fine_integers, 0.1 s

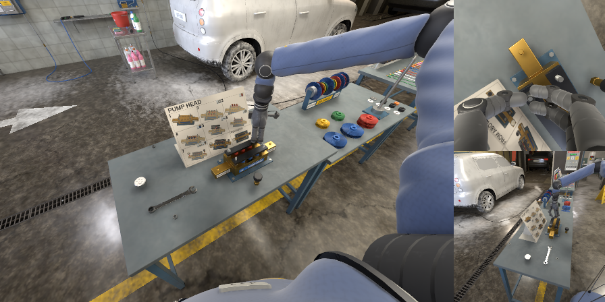R 727 -336 102, 0 0 -100, -93 37 0, 3, tips 0 -15 158, 15 10 160, -15 11 160. Base. Head -15 46. Camera 134 -27 695, 67 -18 -72, -26 -97 0
72703,-33552,10169,-17670,25972,-26,313,0,-1531,15812,1517,992,16050,-1517,1072,16014,0,0,0,-2608,8055

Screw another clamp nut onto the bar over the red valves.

72611,-33612,10108,-11761,29138,-5,0,0,-1011,15470,1517,421,15740,-1517,500,15701,1,-1,-3,-2612,8048
